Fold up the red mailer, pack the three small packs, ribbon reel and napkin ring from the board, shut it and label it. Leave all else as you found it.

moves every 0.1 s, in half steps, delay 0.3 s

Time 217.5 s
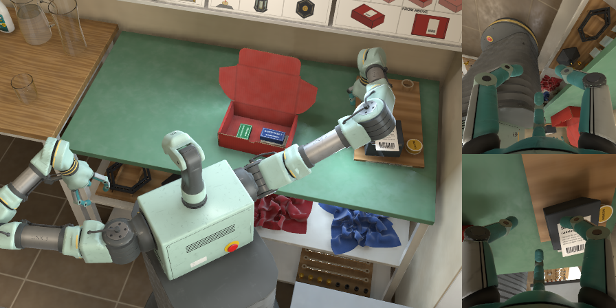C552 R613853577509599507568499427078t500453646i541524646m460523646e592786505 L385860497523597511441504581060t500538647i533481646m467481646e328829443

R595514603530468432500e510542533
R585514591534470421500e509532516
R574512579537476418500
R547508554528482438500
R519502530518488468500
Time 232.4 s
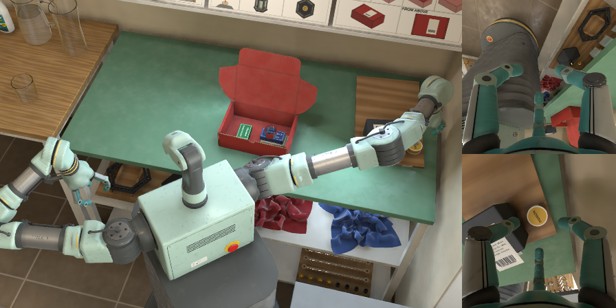C552 R654859552508599515549509413071t500457647i537522646m463522647e601802492 L385860497523597511441504581060t500538647i533481646m467481646e328829443

hold
hold
R496496499
hold
hold
hold
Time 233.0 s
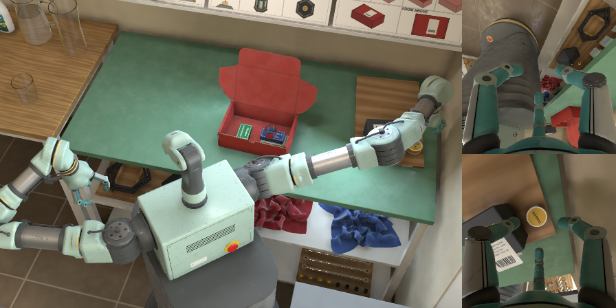C552 R654859553509599515549509413071t500457647i537522646m463522647e601802492 L385860497523597511441504581060t500538647i533481646m467481646e328829443

R502524507494502506500
R504552514485504512500
R503574520478504514500
R503574520479504512500
R502562513485502507500
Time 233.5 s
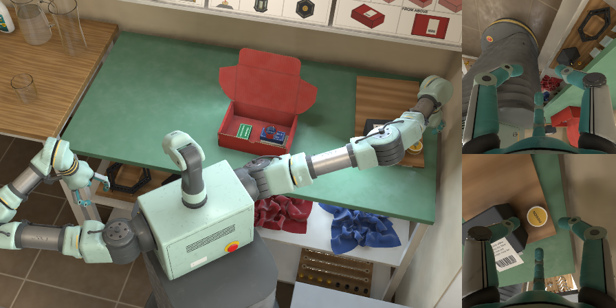C552 R653861553507599513548508413071t500457647i537522646m463522647e602804497 L385860497523597512441504581060t500538647i533481646m467481646e328829443

R501552504
R501542498497500501500
R499538497
R498526499
hold
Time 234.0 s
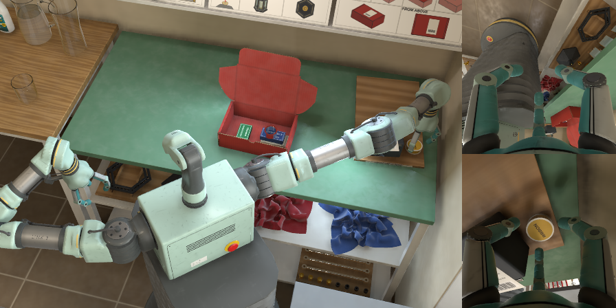C552 R654877557500600500546500411071t500457647i537522646m463522647e601813510 L385860497523597511441505581060t500538647i533481646m467481646e328829442

hold
Rt500504500i497498500m504497500
Rt500512500i490494500m510493500
R501498498t500512500
Rt500511500i490494500m510494500
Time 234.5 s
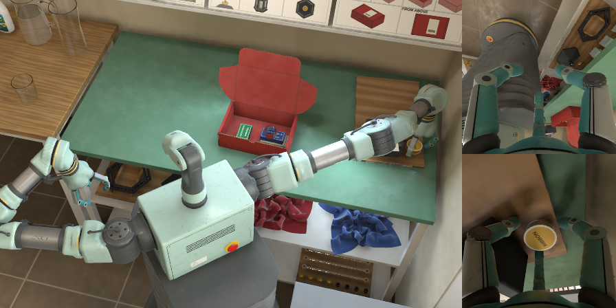C552 R654882557499600500546500411071t500457647i537522646m463522647e602815511 L385860497523597511441505581060t500538647i533481646m467481646e328829443

Rt500501499i496498499m503499499
Rt500501499i494497498m504498498
Rt500502498i493496497m505497497
Ri492495497m506497497
Rt500504498i491494497m506497498
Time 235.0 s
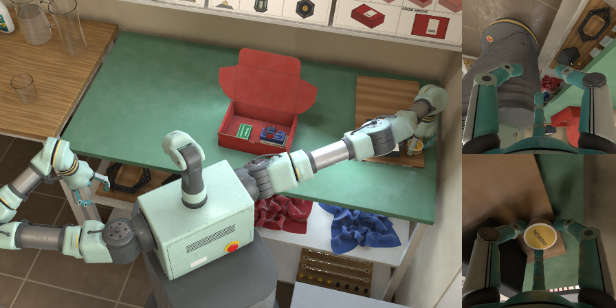C552 R654881557500600500546500411052t500468646i531518647m471517647e602815511 L385860497523597511441504581060t500538647i533481646m467481646e328829443

Rt500505499i490494497m506496498
Ri489493497m507496498
Rt500507498i489494497m509496497
R499496496
R499488496
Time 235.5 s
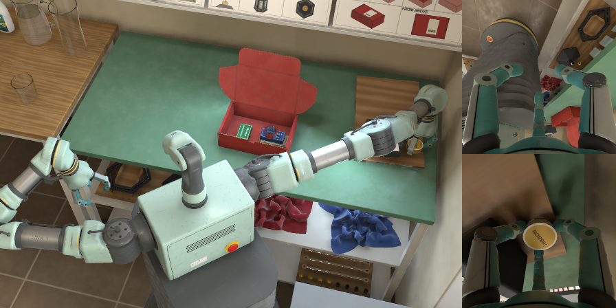C552 R654882557500600500546500411049t500468646i530517646m473515645e602815511 L385860497523597511441504581060t500538647i533481646m467481646e328829443

R499472496
R501442498
R501412498
R499394497
R497394497
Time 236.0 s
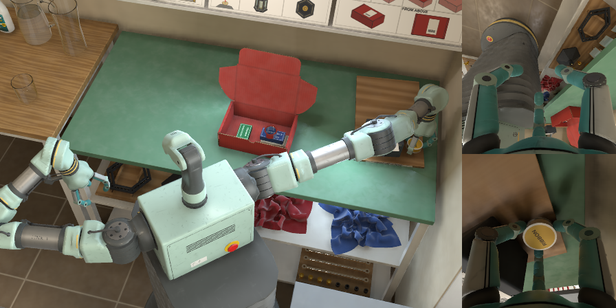C552 R654879557499600500546500411049t500468645i529517646m473515645e601813511 L385860497523597511441504581060t500538647i533481646m467481646e328829443

R499428497
R499466497
hold
R499498497
hold
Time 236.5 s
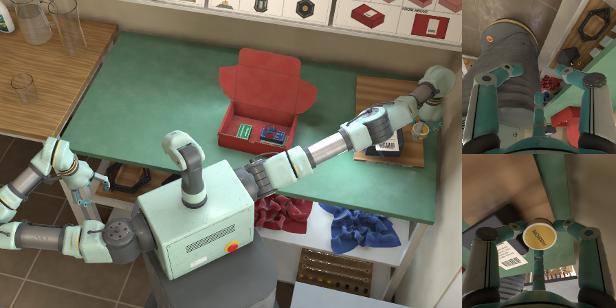C552 R654859557500600500546500411049t500468645i529517646m473515645e598806515 L385860497523597511441504581060t500538647i533481646m467481646e328829443

hold
R499496497
R485494499500502500500
R461492503500506500500e506474453
R439490506500510500500
R425488508500510500500
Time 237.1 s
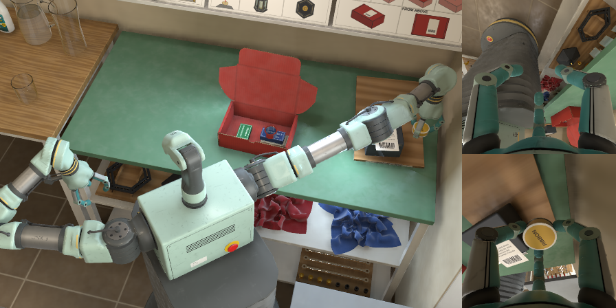C552 R654859557499600500546500411049t500468645i529517646m473515645e598805514 L385860497523597511441504581060t500538647i533481646m467481646e328829443

R412488509500512500500
R388488512502516501500
R363486511502520501500
R347486508502524501500e496474446
R340488503499526502500e497484461
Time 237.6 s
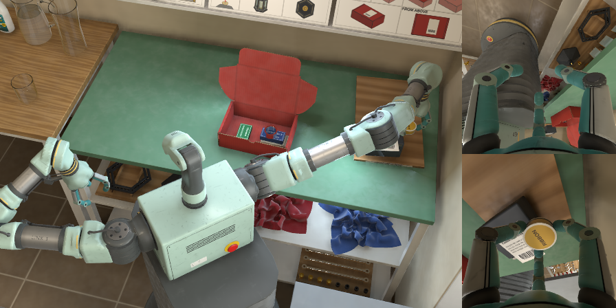C552 R638858559500600500539500408049t500468645i529517646m473515645e598796500 L385860497523597511441504581060t500538647i533481646m467481646e328829443

R341492501499526502500
R339494499499526502500
R339496499501526503500
R339498501501528503500e502508520
R338502503501528503500e504516542
